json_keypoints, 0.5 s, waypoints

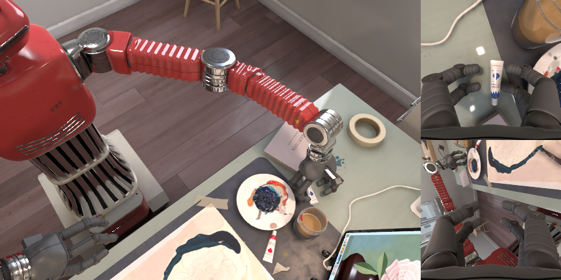R 579 -7 956, 0 76 -65, 0 -65 -76, 36, tips 18 -26 146, 18 26 146, -18 26 146, -18 -26 146. L 764 511 756, 35 -13 -93, -35 -94 0, 39, tips 18 30 134, 18 -25 130, -18 -25 130, -18 26 130. Camera 834 84 1603, -40 31 -86, 62 79 -1
{"right": {"points": [579.5, -98.6, 1033.5, 579.4, 11.1, 977.4, 579.2, -25.1, 934.6], "thumb": [18.4, -25.9, 146.5], "index": [18.4, 26.1, 146.4], "middle": [-18.4, 26.0, 146.4], "ring": [-18.4, -26.0, 146.4]}, "left": {"points": [722.2, 526.6, 867.2, 753.7, 483.0, 755.9, 774.5, 538.2, 755.8], "thumb": [18.4, 30.3, 133.9], "index": [18.4, -24.7, 129.9], "middle": [-18.4, -25.5, 129.9], "ring": [-18.4, 25.7, 130.0]}}

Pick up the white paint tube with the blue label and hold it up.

{"right": {"points": [579.6, -99.2, 1033.0, 579.5, 10.3, 976.7, 579.4, -25.4, 934.5], "thumb": [18.4, -26.6, 146.4], "index": [18.4, 25.8, 147.0], "middle": [-18.4, 25.8, 147.0], "ring": [-18.4, -25.8, 147.0]}, "left": {"points": [722.1, 526.9, 866.9, 755.8, 488.9, 755.7, 772.4, 532.7, 755.6], "thumb": [18.4, 21.4, 130.5], "index": [18.4, -20.5, 130.6], "middle": [-18.4, -20.2, 130.4], "ring": [-18.4, 20.7, 131.2]}}
